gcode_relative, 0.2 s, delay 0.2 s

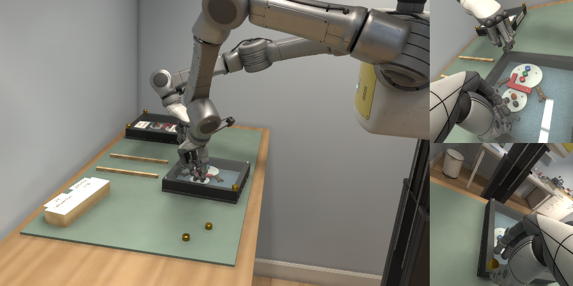R 626 -245 82, 1 2 -100, -89 46 0, 26, tips 15 29 134, 26 71 136, 7 71 136, -11 45 67. L 543 -49 70, -25 -4 -97, -71 69 15, 5, tips 17 -40 135, 26 -61 135, 7 -60 135, -11 -43 71. Base. Camera 352 1172 635, 12 -93 -35, -99 -15 6

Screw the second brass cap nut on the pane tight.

T1 G91 G1 X-1.0 Y0.8 Z0.5 A-0.2 B-0.2 C25.0 S25.7
T2 G91 G1 X0.0 Y0.3 Z0.1 A0.0 B0.0 C0.0 S16.1
